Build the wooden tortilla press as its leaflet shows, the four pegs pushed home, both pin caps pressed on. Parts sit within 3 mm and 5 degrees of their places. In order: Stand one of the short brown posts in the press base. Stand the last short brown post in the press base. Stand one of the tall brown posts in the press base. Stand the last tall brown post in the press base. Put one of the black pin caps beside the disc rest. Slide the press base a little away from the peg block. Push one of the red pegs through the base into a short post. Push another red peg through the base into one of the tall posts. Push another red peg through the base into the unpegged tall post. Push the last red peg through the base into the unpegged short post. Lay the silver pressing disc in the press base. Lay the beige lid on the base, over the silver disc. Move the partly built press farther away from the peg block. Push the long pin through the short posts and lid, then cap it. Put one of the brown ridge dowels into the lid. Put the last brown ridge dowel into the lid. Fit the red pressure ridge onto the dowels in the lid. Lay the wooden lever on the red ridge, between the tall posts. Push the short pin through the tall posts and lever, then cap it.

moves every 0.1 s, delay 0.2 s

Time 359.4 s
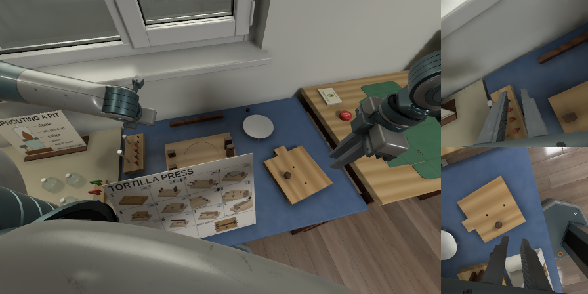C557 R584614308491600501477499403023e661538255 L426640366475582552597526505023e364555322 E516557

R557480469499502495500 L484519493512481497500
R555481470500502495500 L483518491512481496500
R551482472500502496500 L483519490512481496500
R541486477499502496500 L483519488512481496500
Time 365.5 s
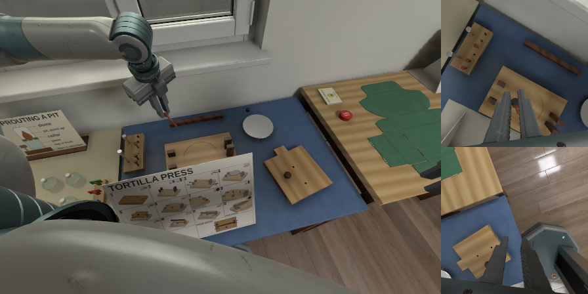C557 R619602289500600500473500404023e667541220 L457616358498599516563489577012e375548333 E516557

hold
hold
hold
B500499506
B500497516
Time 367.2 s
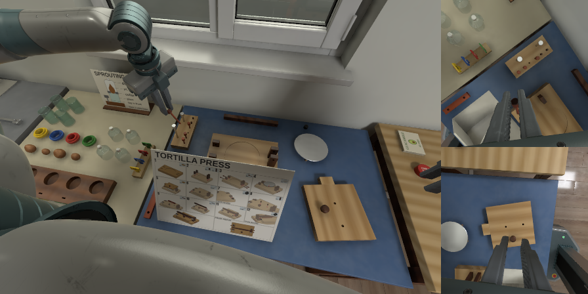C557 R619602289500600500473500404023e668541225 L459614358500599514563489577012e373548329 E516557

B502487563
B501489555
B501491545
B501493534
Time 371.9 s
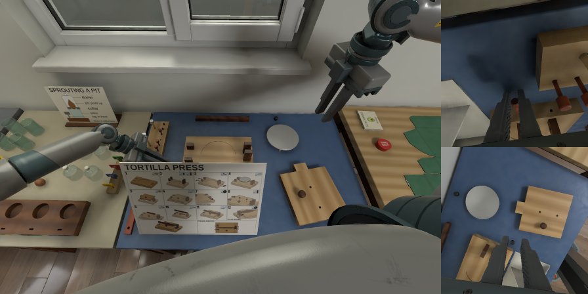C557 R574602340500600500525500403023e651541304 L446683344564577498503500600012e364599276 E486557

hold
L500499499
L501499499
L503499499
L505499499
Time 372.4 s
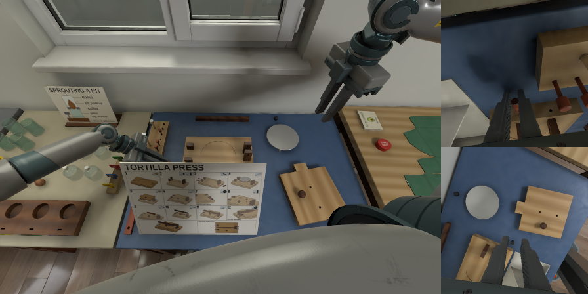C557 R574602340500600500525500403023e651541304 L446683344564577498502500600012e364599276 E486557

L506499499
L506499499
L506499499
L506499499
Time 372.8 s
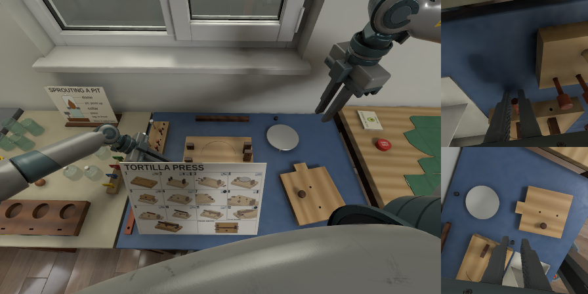C557 R574602340500600500525500403023e651541304 L448683344564577498502500600012e365599277 E486557

L506499499
L506499499
L506499499
L506499499
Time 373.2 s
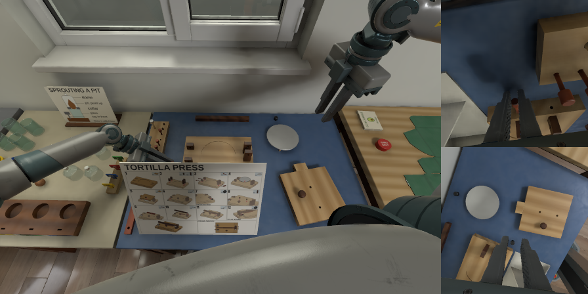C557 R574602340500600500525500403023e651541304 L450683344564577498502500600012e366599278 E486557

L506499499
L506499499
L506499499
L506499499
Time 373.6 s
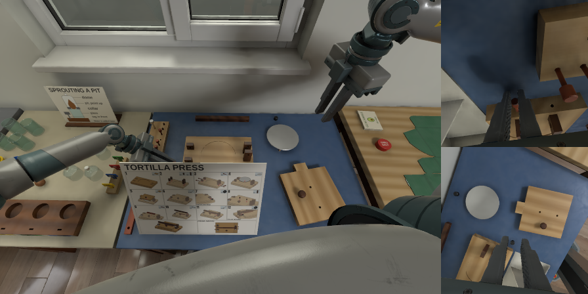C557 R574602340500600500525500403023e651541304 L452683344564577498502500600012e366600278 E486557

L506499499
L506499499
L506499498
L506499498
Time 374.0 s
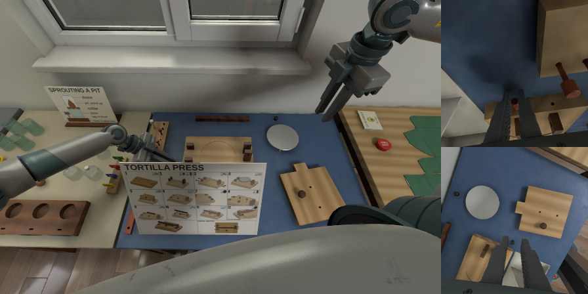C557 R574602340500600500525500403023e651541304 L455683344564577498502500600012e367600279 E486557

L506499499
L506499499
L506499499
L506499499
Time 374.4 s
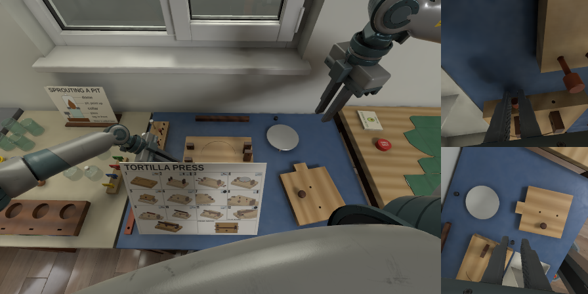C557 R574602340500600500525500403023e651541304 L457683344564577498502500600012e368600280 E486557

L506499499
L505499499
L504499499
L503499499
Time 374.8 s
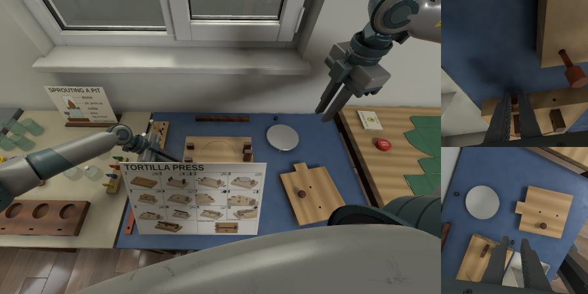C557 R574602340500600500525500403023e651541304 L459683344564577498502500600012e369601281 E486557

hold
hold
L501499498
L500499498500500500510
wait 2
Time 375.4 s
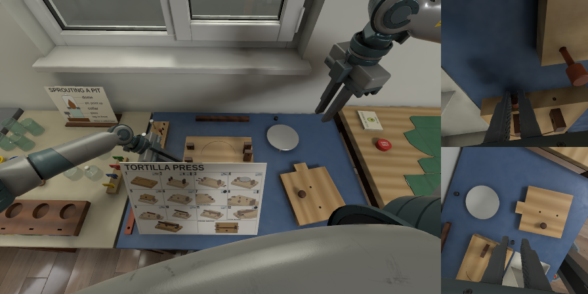C557 R574602340500600500525500403023e651541304 L459683344564577498502500600012e369601281 E486557

L499499499
hold
hold
hold
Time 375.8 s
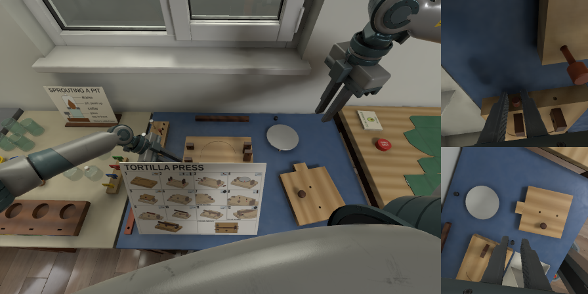C557 R574602340500600500525500403023e651541304 L459683344564577498502500600022e369601281 E486557

hold
L499499499
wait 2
R492503500501502501500 L497494499
R482507502501504502500 L494487499e494490501
R467514506502508503500 L489476498
R455520510503512504500 L484467496500500501500
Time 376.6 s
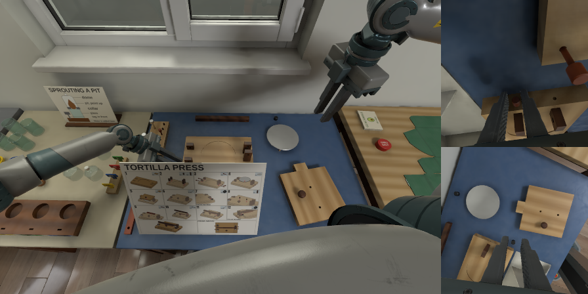C557 R572603341499600501523501403023e650541306 L458681344564577498502500600022e368600281 E486557

R445525512504514506500 L476459491500500503500
R440527513504515507500 L470455486500500505500
R437527513504515508500e463503543 L464453480500501506500
R437527513503515509500 L461452477500501507500
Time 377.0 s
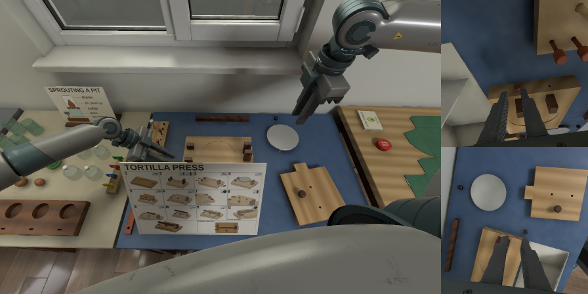C557 R555612345494600505507505400023e641541319 L451668341561579499502500600022e360590277 E486557

R437527514503515509500 L459452475499501509500
R437527514503515509500 L459452473499501510500e474459475
R437526514503515509500 L459453471499501511500
R437526513503515509500 L459454469499501512500
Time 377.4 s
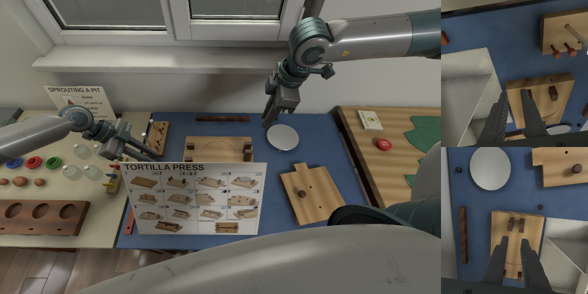C557 R533622350486599510488508401023e626544334 L437651333553585499502500600022e350576268 E486557

R437526512503516509500e451522531 L458456467499500513500
R437526512503516509500e449524528 L458457466500500513500
R437526512504516509500e448526525 L458458465500500514500
R437525511504516509500 L458458465500501514500
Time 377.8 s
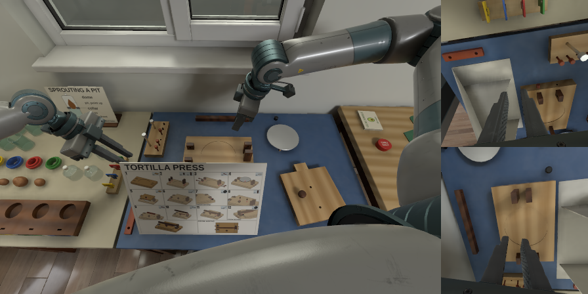C557 R510632355479597516468508406023e608551345 L422636322539592499502500600022e343563257 E486557

R437525511504516509500 L458458464499501514500
R437525510503517509500 L458458464499501514500
R438525509504517509500e442536510 L458459463499500514500
R438524508504517508500e441535507 L458459464500500514500
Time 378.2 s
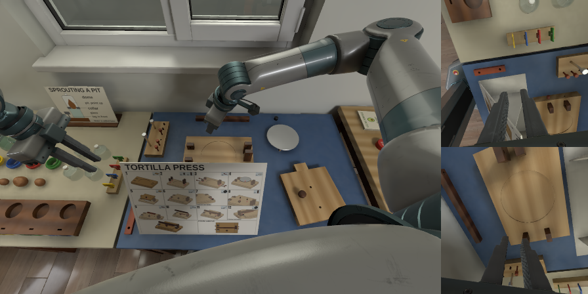C557 R488641359474594524449507414023e589563353 L407621310523597499503500600022e338554244 E486557

R438524506505517508500e439536503 L459460464500500514500
R437523505505518508500e437539498 L462463467500500513500
R438523504505519509500e437537494 L470470474499500510500
R438523503505519509500 L479478481499500508500
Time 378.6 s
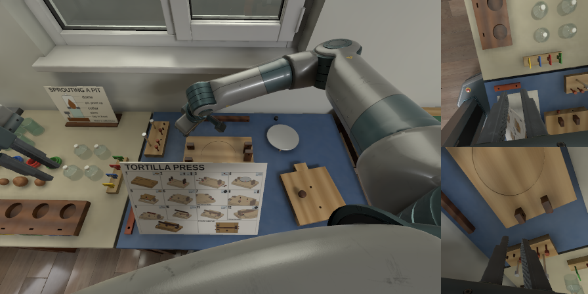C557 R466650362472590533432506427023e567575354 L392607298507600501502499600022e336548230 E486557

R441522502506518509500 L489488489
R445520501506517508500 L496494495
R457515500505514506500
R469510500504510505500
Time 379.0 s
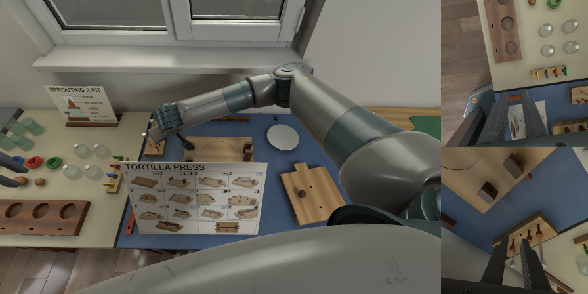C557 R444659363472585545417502444023e546588350 L386602293500600500502500600022e336547225 E486557

R484504500503506503500
hold
hold
hold
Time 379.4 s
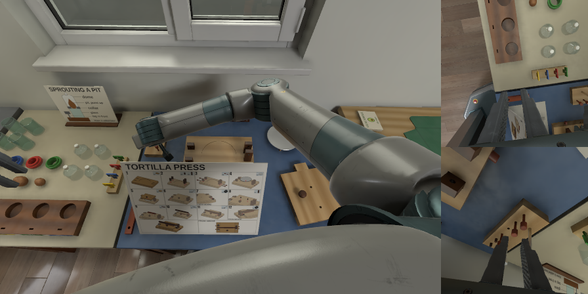C557 R436662363473582550412500452023e537593346 L387602293500600500502500600022e337547226 E486557

hold
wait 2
R502499500 L502499499
L503498499
hold
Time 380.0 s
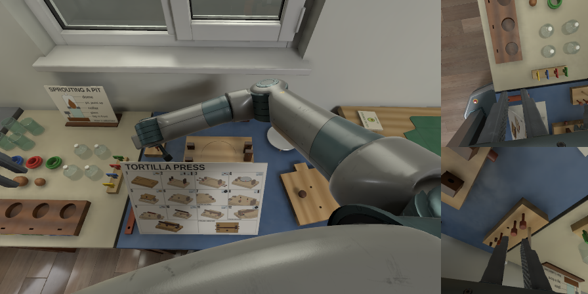C557 R436662363473582550412500452023e537593346 L387602293500600500502500600022e336547226 E486557

hold
hold
R501501501
R500505502
R499510505
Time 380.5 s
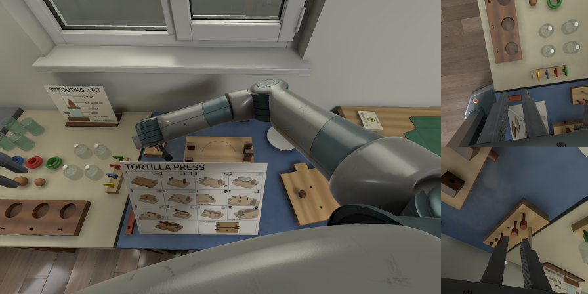C557 R436662363473582550412500452023e537593346 L387602293500600500502500600022e336546226 E486557

R497514507
R497516509e494504497
R496517509
R496513508
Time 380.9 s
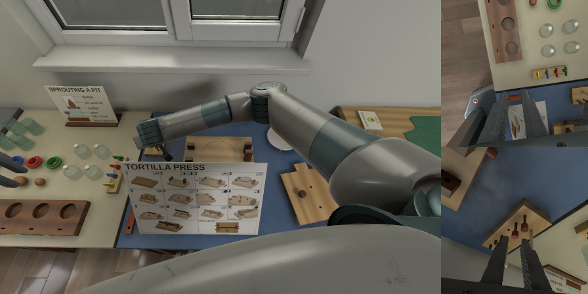C557 R435667366473582550412500452023e536595345 L387602293500600500502500600022e336546226 E486557

R497509506
R499505504 L502499499
hold
hold
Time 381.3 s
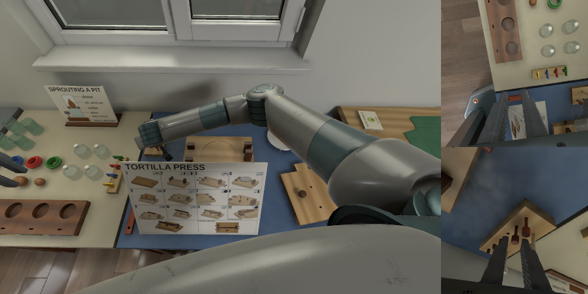C557 R434671368473582550412500452023e534596344 L387602293500600500502500600022e336546226 E486557

hold
R501499499500500500477
hold
hold
hold
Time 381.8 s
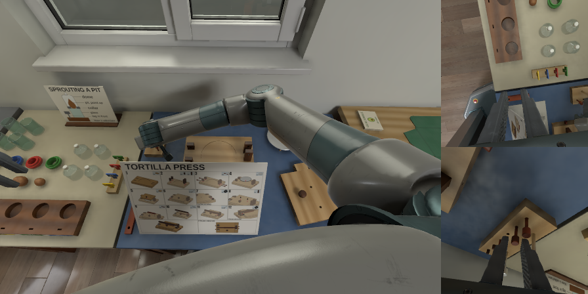C557 R434671368473582550412500452013e534596344 L387602293500600500502500600022e336546226 E486557

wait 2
R501494499
R501488499
R502480500
R504474500499500501500
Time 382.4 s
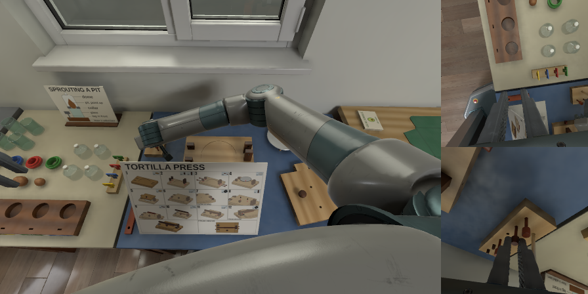C557 R434670368473582550412500452013e534595344 L387602293500600500502500600022e336546226 E486557

R511471500497502502500
R519472500494505503500
R531475500490509505500
R540479500486511507500e544492510
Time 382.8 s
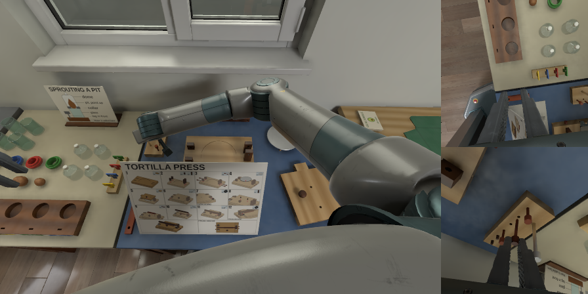C557 R437661368472583548411497454013e539591347 L387602293500600500502500600022e337546226 E486557

R547482500484513509500
R550483500483513509500
R551485499483514509500
R551485500484514510500
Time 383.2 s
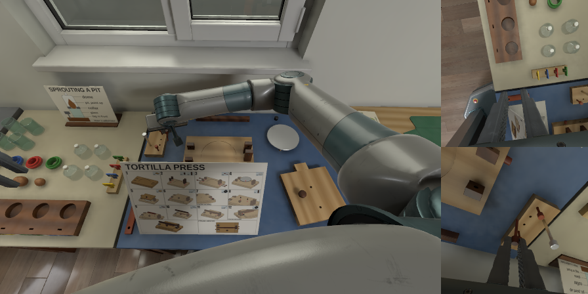C557 R452654368470588537407481470013e556590350 L387602293500600500502500600022e336547226 E486557

R552486500484514510500e561498495
R553486499484514510500
R554487498484514510500
R555488498485514509500
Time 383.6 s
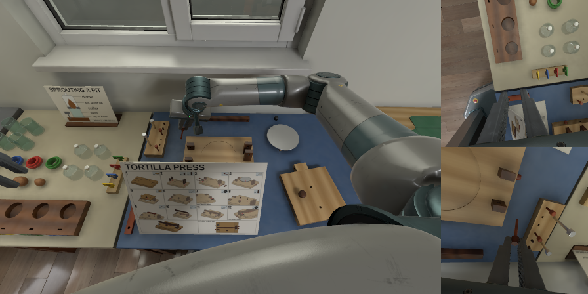C557 R470649369465590525407465492013e579589348 L387602293500600500502500600022e336547226 E486557

R555490498485514509500
R556491497485514509500
R556492497485515510500e561492474
R556493497485515510500
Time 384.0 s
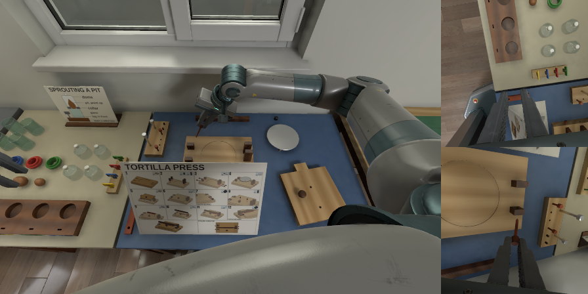C557 R489645368458589515412456515013e601589341 L387602293500600500502500600022e336547226 E486557

R556495497485515509500
R556497496484515509500
R555499496484515509500
R555501496485515509500
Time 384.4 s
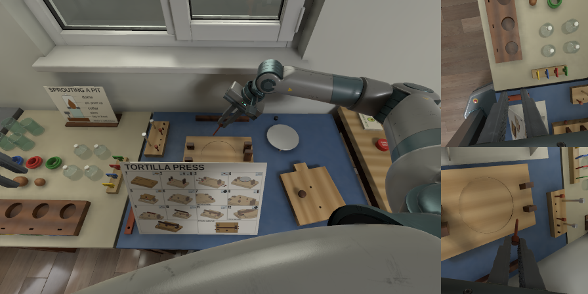C557 R508643367450586508423451540013e621586330 L387602293500600500502500600022e336547226 E486557

R554503495485515508500
R553506495485515508500
R551509495484515508500
R549512495484515508500
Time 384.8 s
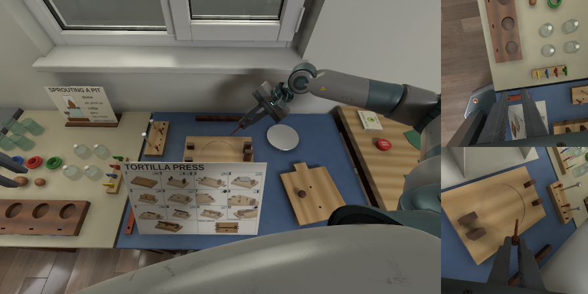C557 R528644366442581502438453563013e637582317 L386602293500600500502500600022e336547226 E486557

R547515494484515508500
R544518493485515508500
R540523493485515507500
R535528492485516507500
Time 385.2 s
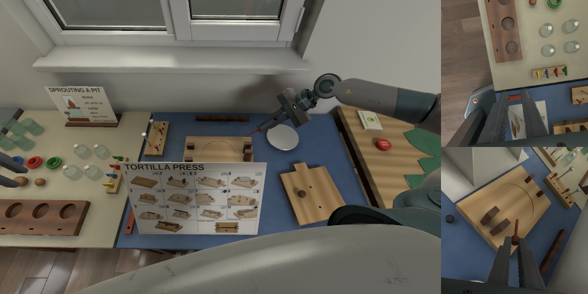C557 R544650364434575499456462581013e647578305 L386602293500600500502500600022e336547226 E486557

R529533492485516507500
R522537491485516507500
R513542490485515507500
R505544490485515508500
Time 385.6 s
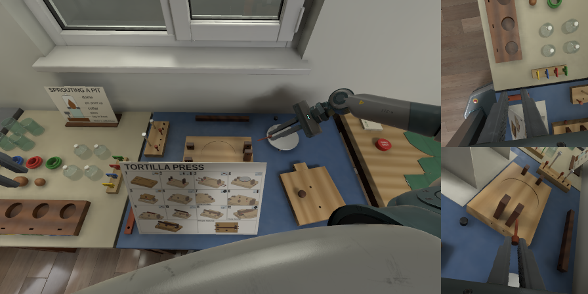C557 R555661361427568499476476594013e650580299 L386602293500600500502500600022e336547226 E486557

R497544490485514508500
R492540490486514507500e489528499
R490531491489511506500e490523500
R492521493492508504500
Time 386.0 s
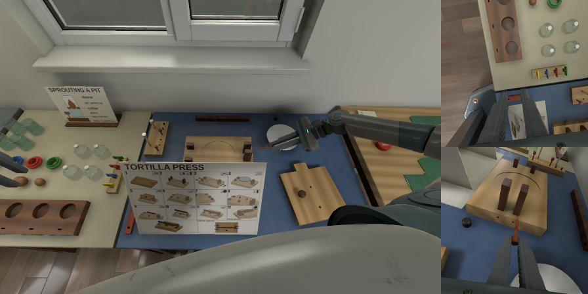C557 R555677358420560500495493600013e647589297 L386602293500600500502500600022e335547226 E486557

R495511496
hold
hold
hold
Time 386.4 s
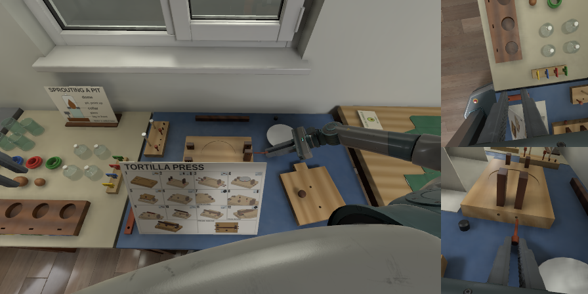C557 R553682357418558502502500600013e646593297 L386602293500600500502500600022e336547226 E486557

hold
hold
R499499500
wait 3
R500499499
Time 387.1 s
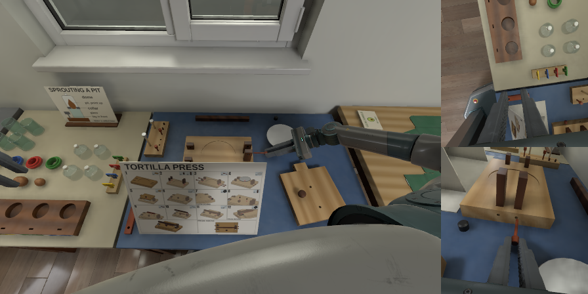C557 R553682357418558502502500600013e645593297 L386602293500600500502500600022e336547226 E486557

R499499498500500501500
hold
R499500497
R498500497500501500500
R497500498
R497500499
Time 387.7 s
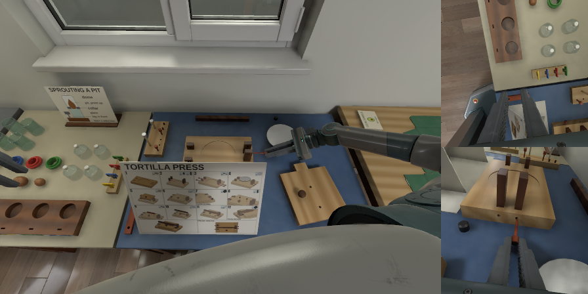C557 R553682356418557502502500600013e645594297 L386602293500600500502500600022e336547226 E486557

R496499499
R495499499
R494499499
R494499499
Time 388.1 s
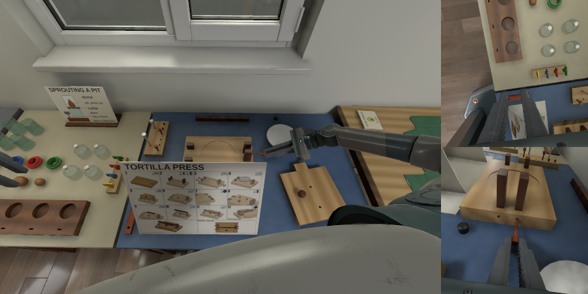C557 R551683356418557502503500600013e645594297 L386602293500600500502500600022e336547226 E486557

R494499499
R494499499
R494499499
R494499499
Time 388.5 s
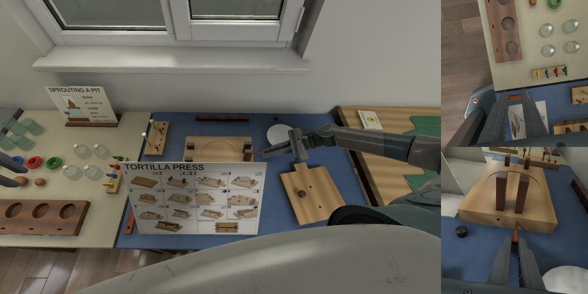C557 R549683356418557503503500600013e645595298 L386602293500600500502500600022e336547226 E486557

R494499500
R493499500
R493499499
R493499499
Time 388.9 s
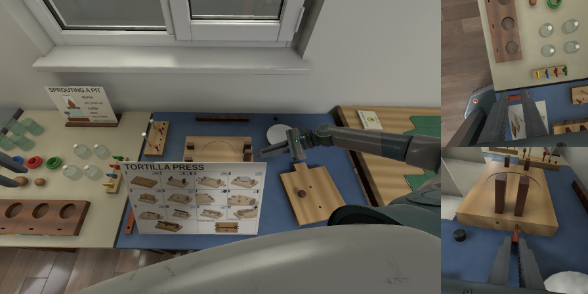C557 R547683356418557502503500600013e644595299 L386602293500600500502500600022e336547226 E486557

R494499499
R494499499
R494499499
R494499499
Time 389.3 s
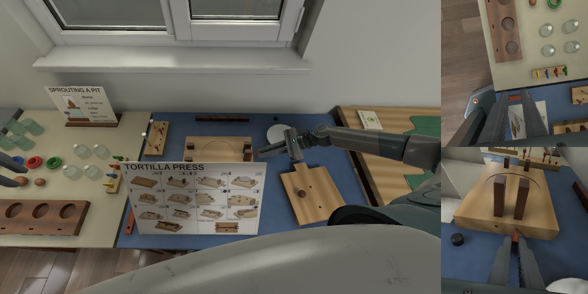C557 R544683356418557502503500600013e643596299 L386602293500600500502500600022e336547226 E486557

R494499499
R494499499
R493499499
R494499499
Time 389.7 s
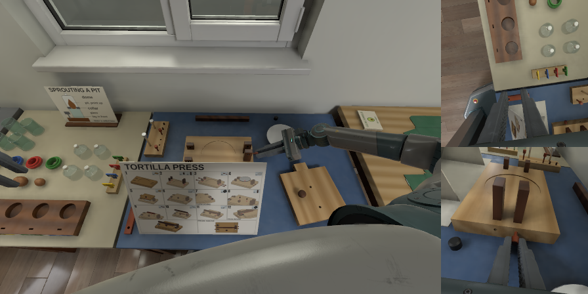C557 R542682356418557503503500600013e642596300 L386602293500600500502500600022e336547226 E486557

R494499499
R495499499
R495499499
hold
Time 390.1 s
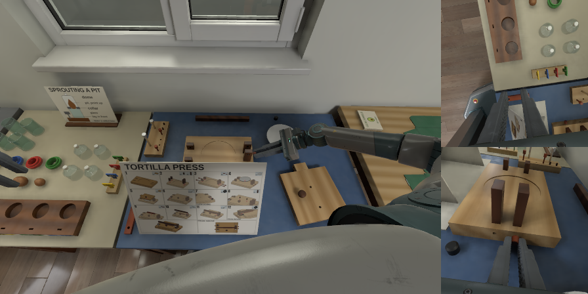C557 R540682356418557503503500600013e642597301 L386602293500600500502500600022e336547226 E486557

hold
R499499499
R500499499500500501510
hold
hold
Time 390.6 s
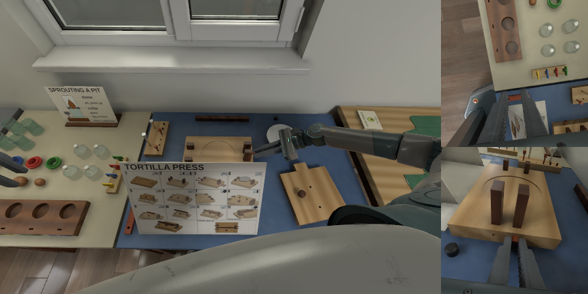C557 R540682356418557502503500600013e641597301 L386602293500600500502500600022e336547226 E486557

hold
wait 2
R503494499
R506488499500500499500
R510478500
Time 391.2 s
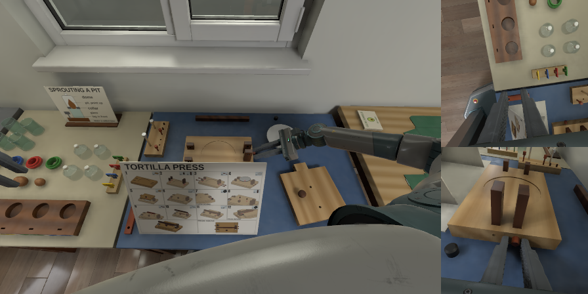C557 R540682356417556502503500600023e642597301 L386602293500600500502500600022e336547226 E486557

R512468502500499500500
R509458506500497501500
R502451511499496502500
R489450516499494502500
